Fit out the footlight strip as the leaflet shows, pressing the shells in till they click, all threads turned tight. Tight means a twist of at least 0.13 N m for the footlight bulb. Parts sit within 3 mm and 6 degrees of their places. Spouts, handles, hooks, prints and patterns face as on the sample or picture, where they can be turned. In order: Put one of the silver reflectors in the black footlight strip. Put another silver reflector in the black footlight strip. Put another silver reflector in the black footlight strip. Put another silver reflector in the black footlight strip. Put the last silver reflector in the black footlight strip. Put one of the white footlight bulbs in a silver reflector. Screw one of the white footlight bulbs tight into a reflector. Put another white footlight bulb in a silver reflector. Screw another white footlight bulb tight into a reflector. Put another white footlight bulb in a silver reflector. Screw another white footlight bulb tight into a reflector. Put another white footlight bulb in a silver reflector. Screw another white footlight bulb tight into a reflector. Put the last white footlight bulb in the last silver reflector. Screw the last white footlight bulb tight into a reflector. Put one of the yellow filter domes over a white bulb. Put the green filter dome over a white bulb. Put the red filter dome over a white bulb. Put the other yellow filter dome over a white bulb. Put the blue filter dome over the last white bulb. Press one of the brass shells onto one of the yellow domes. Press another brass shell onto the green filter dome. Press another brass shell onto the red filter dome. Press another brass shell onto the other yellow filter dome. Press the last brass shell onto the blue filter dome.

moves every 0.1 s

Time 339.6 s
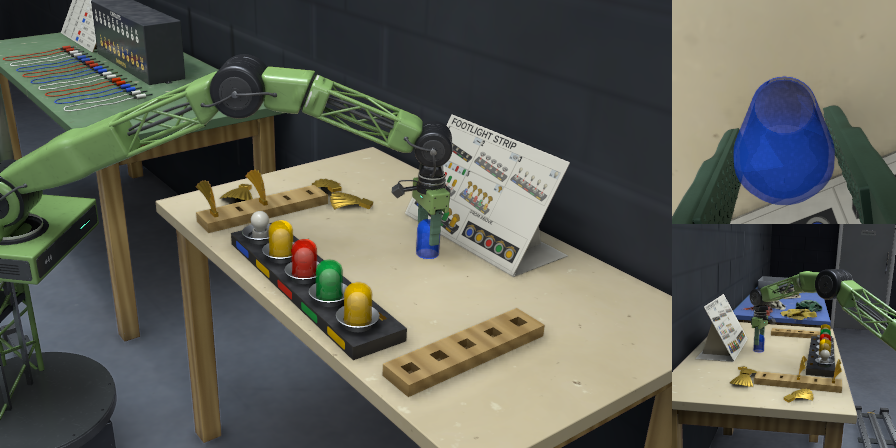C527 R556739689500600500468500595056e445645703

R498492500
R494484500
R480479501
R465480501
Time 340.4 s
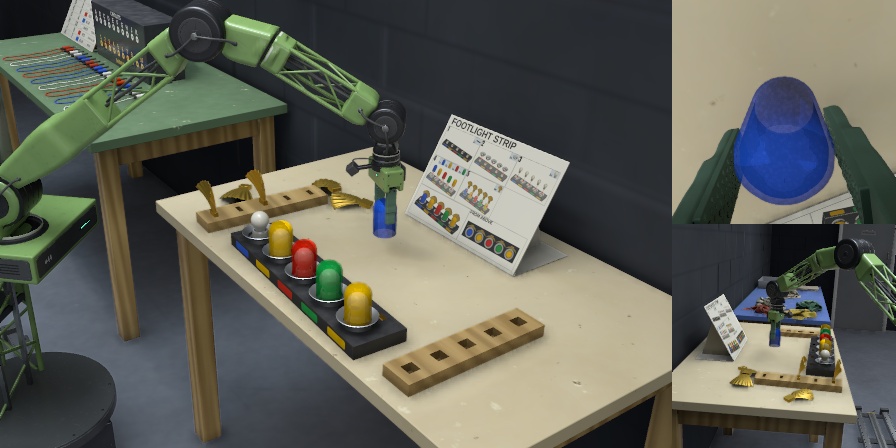C527 R526724691501600500469500595056e425613704

R439481502500501501500
R439481502
R440481502500501501500
R440482501
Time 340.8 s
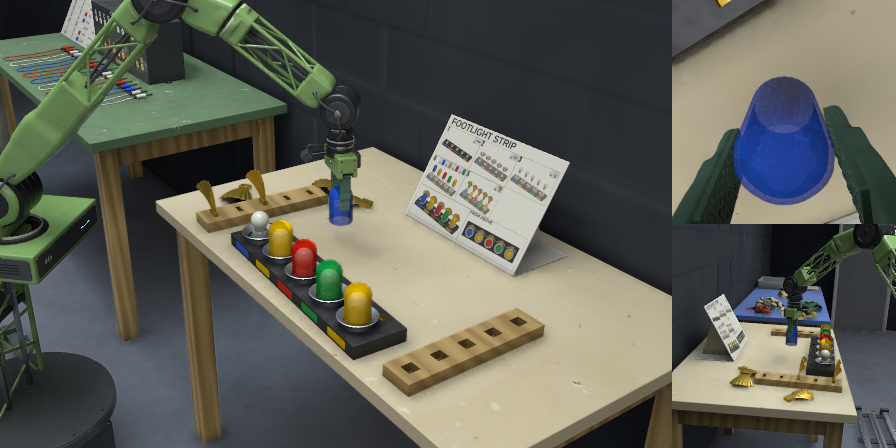C527 R499716692501600500470501595056e406592705

R439481501500501501500
R439482501
R439482502
R440483502500501501500
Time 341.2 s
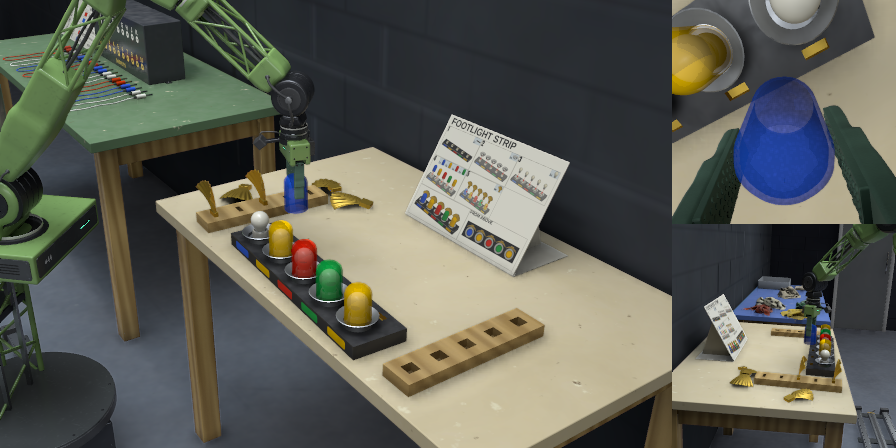C527 R476710693501600500471501596056e385576707

R444485502
R451488501
R466494501
R482500500
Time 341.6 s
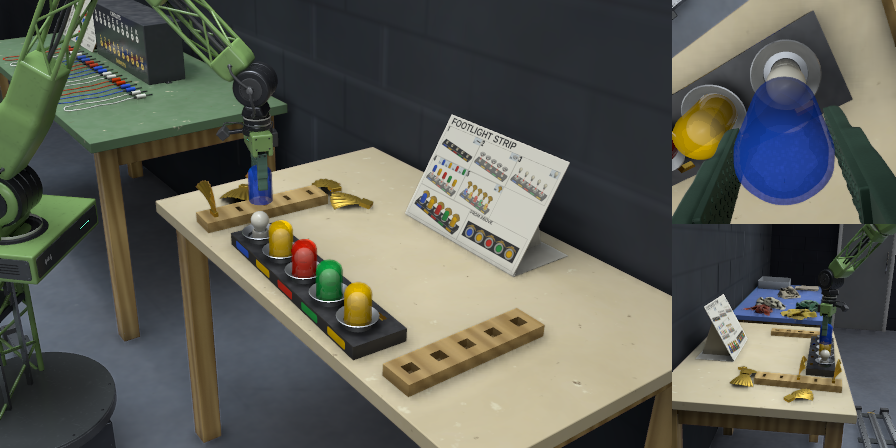C527 R454705694500600500472501596056e368566708

R495503500
R499501500500501500500
hold
hold
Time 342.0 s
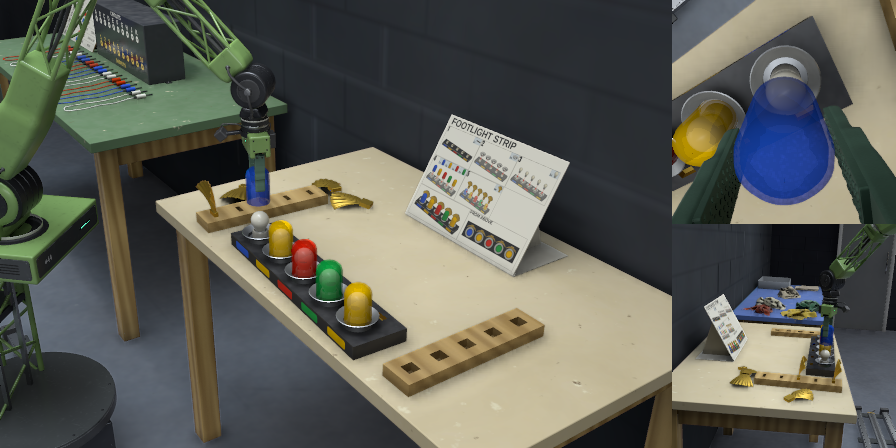C527 R453705694500600500473500596056e367566708

R500512500
R500524501
R502532501
R500532500
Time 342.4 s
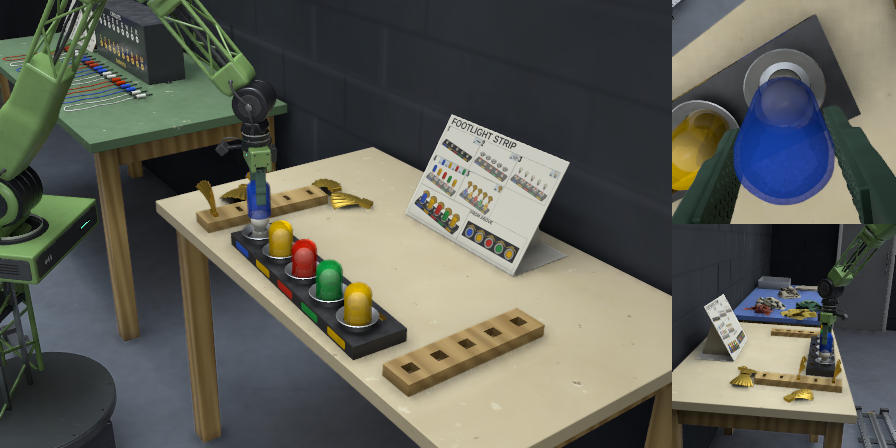C527 R453714694500600500473500596056e373569708

R500531500
R500527500
R500521500
R500514500
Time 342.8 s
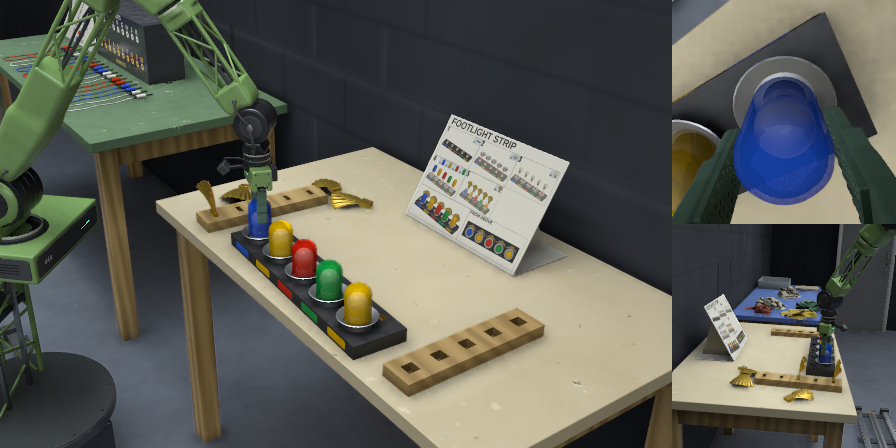C527 R453727694500600500473500596056e381573706

R500510500
R500508500
R499505500
R499501500
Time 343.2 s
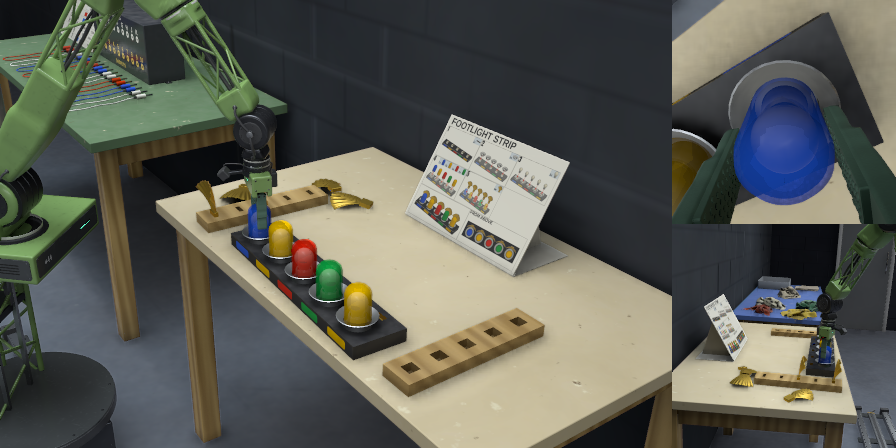C527 R453730694500600500473500596056e384575706

hold
hold
R500500500500500500519
hold
hold
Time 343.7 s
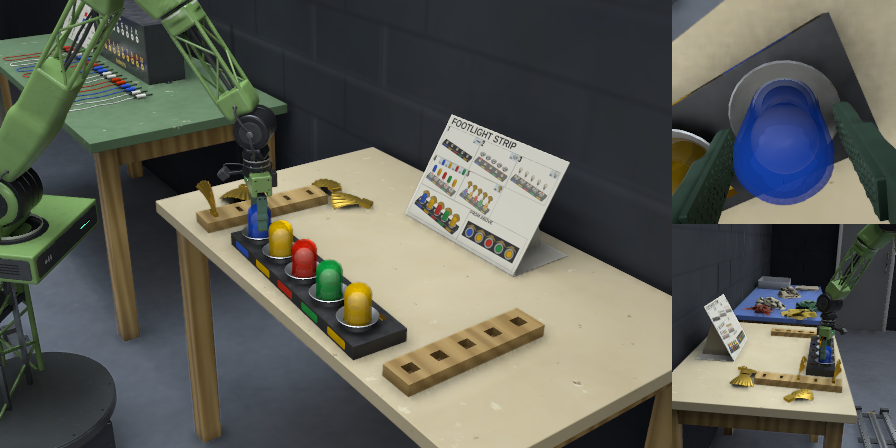C527 R453730694500600500473500596075e384575706

hold
hold
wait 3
R500488500
R500475500
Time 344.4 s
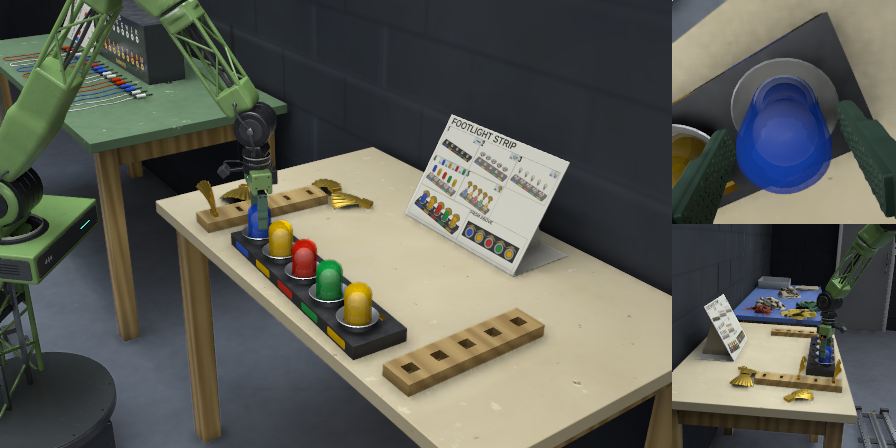C527 R453727694500600500473500596075e382574706

R500467500
R500469501500499500500
R496477504501493500500
R491486509501486499500
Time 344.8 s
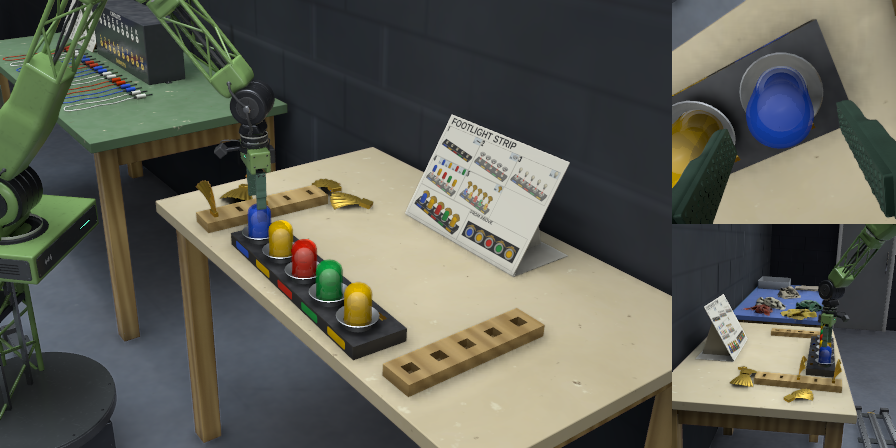C527 R452715695500600500468500595075e373569708

R485493515501477498500
R477495521501469497500
R475497523501464496500
R475499524501463495500
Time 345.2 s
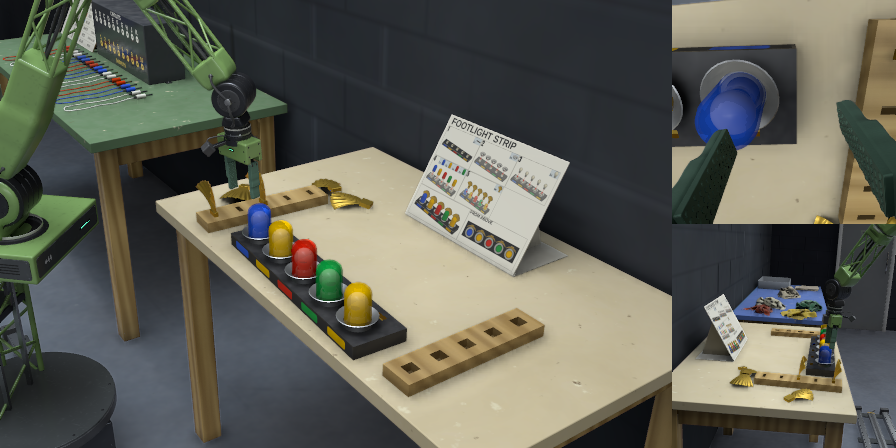C527 R443713704505600503426502567075e364564712

R475500524500463495500
R474500525499462496500
R474499524499462496500
R474499524499463495500
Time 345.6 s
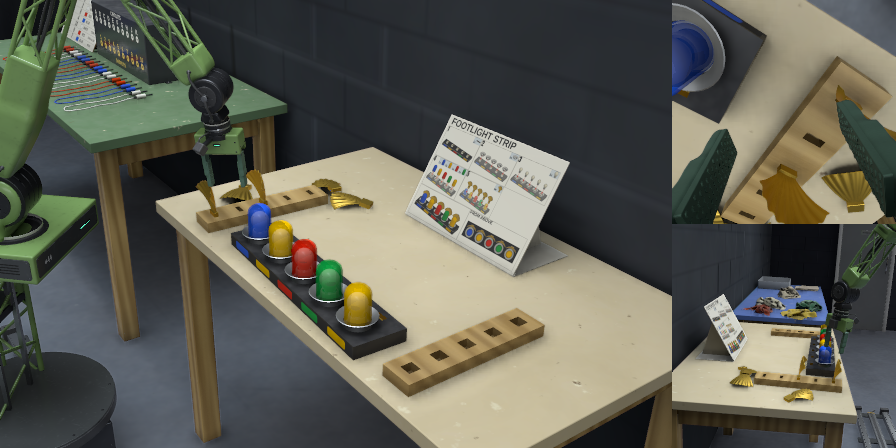C527 R431713715510599506402509516075e355560716

R474500524498463494500
R474501525497463494500
R476501523497466495500
R480502520497470496500
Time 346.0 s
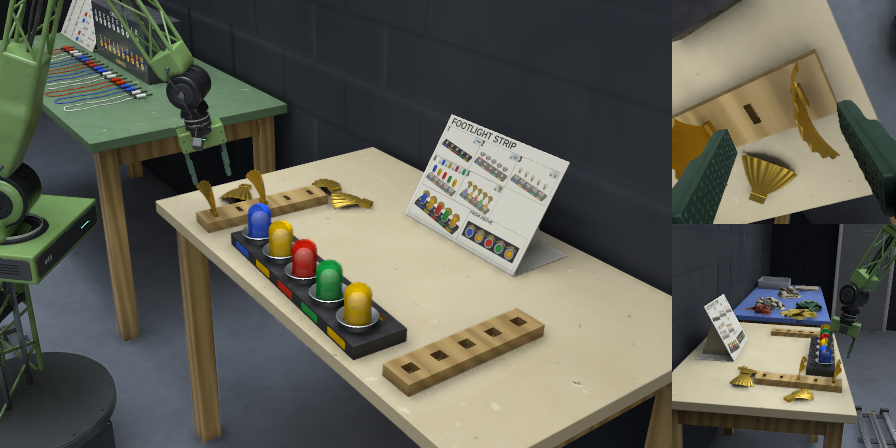C527 R422713725515599507407517469075e346556721

R487505513498480497500
R494507507499489499500
R498505503
R500502501500499500500
